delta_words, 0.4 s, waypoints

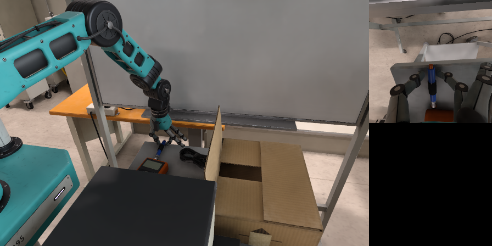R -107 565 762, 0 100 0, 97 0 -23, 20, tips 0 -18 122, 19 86 109, 0 17 123, -19 85 109. Camera 1270, -2 53 85, 100 4 0

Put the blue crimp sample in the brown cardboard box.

R right 0 close 14t500507500i500501499m500494500r500502498
